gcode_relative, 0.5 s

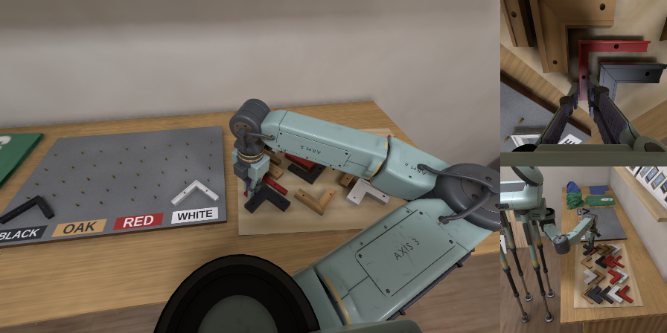R 562 -58 28, 0 0 -100, -77 -64 0, 14. Base. Head -8 50. Camera 232 -11 524, 64 -9 -77, -14 -99 0

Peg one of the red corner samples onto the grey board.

G91 G1 X-0.1 Y0.1 Z10.3 A0.0 B0.0 C0.0 S7.6
